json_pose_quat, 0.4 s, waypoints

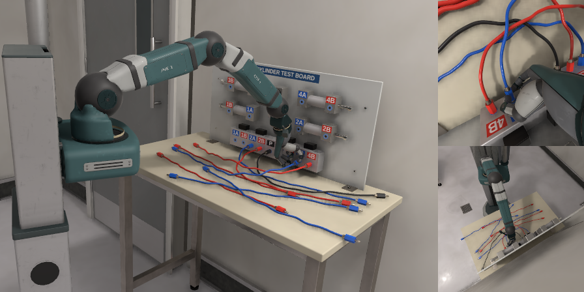R 774 98 892, 71 -37 -60, -29 61 -73, 4, tips 20 33 107, 19 57 108, 7 45 62. Base. Camera -114 -1030 1396, 42 85 -31, 90 -43 5
{"arm": {"position": [0.774, 0.098, 0.892], "rotation": [0.309, -0.294, 0.843, -0.327], "gripper": 0.004, "thumb": [0.020, 0.033, 0.107], "index": [0.019, 0.057, 0.108], "middle": [0.007, 0.045, 0.062]}, "base": [0.000, 0.000, 0.000]}

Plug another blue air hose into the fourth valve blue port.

{"arm": {"position": [0.773, 0.097, 0.892], "gripper": 0.008, "thumb": [0.020, 0.028, 0.107], "index": [0.018, 0.061, 0.108]}}
